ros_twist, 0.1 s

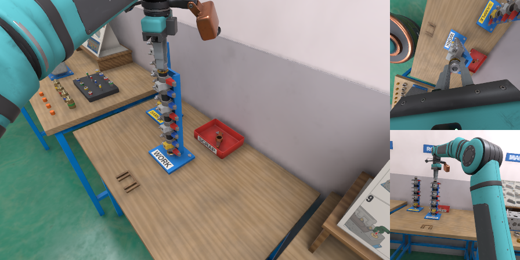R 659 448 382, 0 1 -100, 70 72 0, 23. Base. Camera 406 -83 633, 43 63 -65, 82 -57 0

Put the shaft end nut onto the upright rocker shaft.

twist: {linear: {x: 0.000, y: 0.000, z: 0.000}, angular: {x: -0.01, y: -0.01, z: -2.01}}
gripper: {position: 0.000}
cmd_vel: {linear: {x: 0.000, y: 0.000}, angular: {z: 0.00}}
